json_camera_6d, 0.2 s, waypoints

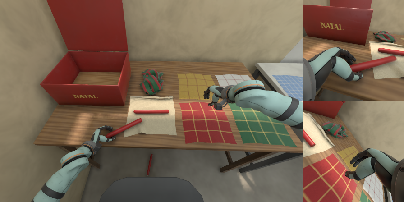R 264 -2 570, -2 54 84, -18 -83 53, 25, tips 13 21 104, 18 58 105, 3 58 105. L -197 161 612, 65 11 75, 51 67 -54, 39, tips 13 -13 104, 18 -65 105, 3 -65 105. Base. Head 0 46. Camera 1396, 0 -63 -78
{"right": {"position": [0.264, -0.002, 0.570], "rotation": [-0.984, 0.141, -0.111, -0.179, -0.827, 0.533], "gripper": 0.025, "thumb": [0.013, 0.021, 0.104], "index": [0.018, 0.058, 0.105], "middle": [0.003, 0.058, 0.105]}, "left": {"position": [-0.197, 0.161, 0.612], "rotation": [0.560, -0.733, -0.387, 0.508, 0.672, -0.539], "gripper": 0.039, "thumb": [0.013, -0.013, 0.104], "index": [0.018, -0.065, 0.105], "middle": [0.003, -0.065, 0.105]}, "base": [0.000, 0.000, 0.000], "head": [0.001, 0.799]}

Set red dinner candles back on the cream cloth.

{"right": {"position": [0.264, -0.002, 0.571], "rotation": [-0.984, 0.141, -0.111, -0.179, -0.827, 0.534], "gripper": 0.024, "thumb": [0.013, 0.021, 0.104], "index": [0.018, 0.058, 0.105], "middle": [0.003, 0.058, 0.105]}, "left": {"position": [-0.196, 0.162, 0.613], "rotation": [0.553, -0.736, -0.390, 0.508, 0.669, -0.543], "gripper": 0.030, "thumb": [0.013, -0.018, 0.104], "index": [0.018, -0.061, 0.105], "middle": [0.003, -0.060, 0.105]}, "base": [0.000, 0.000, 0.000], "head": [0.000, 0.799]}
